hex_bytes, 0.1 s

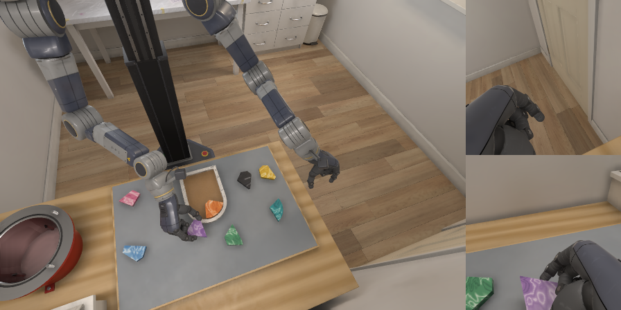R -87 700 172, 63 77 -11, -18 1 -98, 27, tips 15 16 124, 15 73 125, 6 44 68, -10 41 60, -21 40 54. L 319 658 315, 11 93 -36, -96 0 -28, 40, tips 15 -8 124, 15 -84 125, 6 -44 74, -10 -40 66, -21 -39 60. Base. Camera 763, 3 85 53, 100 -4 0

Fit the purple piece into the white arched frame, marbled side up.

7B57627C2725803909E028008008008008008008007FF7F080080080080080080080080080080080080093A800800800800800800800800800800800800800800800800800800
